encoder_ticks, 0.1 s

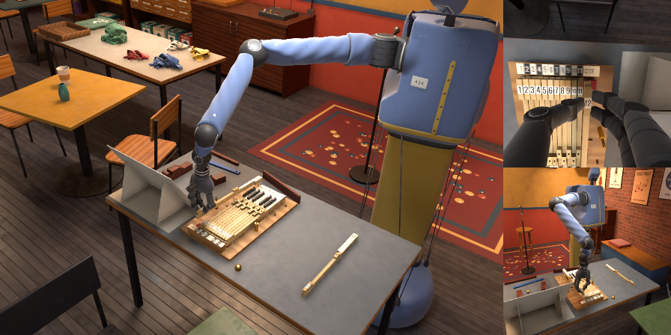R joints 95 57 -128 68 -60 12 -153, 780 -733 129, -1 -3 -100, -23 -97 4, 6, tips 0 -14 176, 15 14 178, -15 15 178. Torso joints 861. Base. Camera 1999 87 1293, -75 -37 -55, -45 89 2
3133,2702,589,2824,1366,2189,310,6,0,-14,176,15,14,178,-15,15,178,861,0,0,2048

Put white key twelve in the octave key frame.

3127,2700,589,2823,1370,2187,311,0,0,9,165,15,-4,170,-15,-5,169,861,0,0,2048
